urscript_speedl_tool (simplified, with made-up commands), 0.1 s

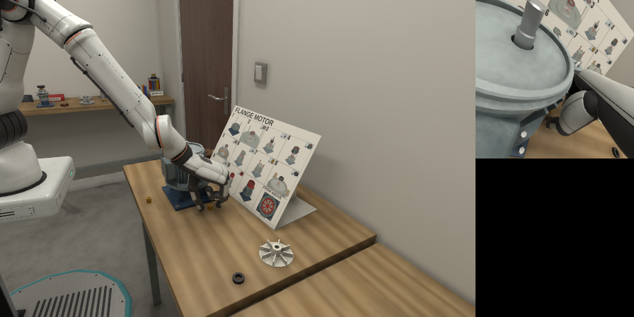R -73 488 732, 1 100 0, 95 -1 32, 19, tips 21 38 177, 22 94 178, 9 62 106, -14 57 94, -30 55 85. Base. Camera 512, 1 41 91, 100 -3 0

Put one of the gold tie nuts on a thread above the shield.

speedl(in_tool([0.000, 0.000, 0.000, 0.00, 0.00, 0.00]), a=5)
rq_move(231)
set_thumb([0.005, 0.026, 0.004])
set_index([0.002, -0.022, 0.000])
set_middle([0.000, 0.000, 0.000])
set_ring([0.000, 0.000, 0.000])
set_little([0.000, 0.000, 0.000])
set_base([0.000, 0.000, 0.00])
